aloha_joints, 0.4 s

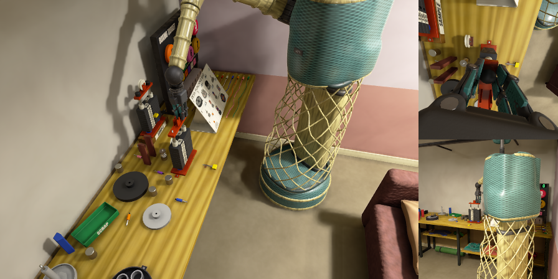R joints 119 17 27 87 -46 -47 6, 840 -161 310, 0 0 -100, -49 87 0, 29. Torso joints 835. Base. Camera 1274 907 1194, -35 -64 -69, -84 54 -7
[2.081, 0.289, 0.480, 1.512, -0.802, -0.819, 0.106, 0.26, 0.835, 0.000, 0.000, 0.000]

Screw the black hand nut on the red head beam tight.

[2.132, 0.164, 0.316, 1.508, -0.545, -0.732, 0.865, 0.00, 0.835, 0.000, 0.000, 0.000]
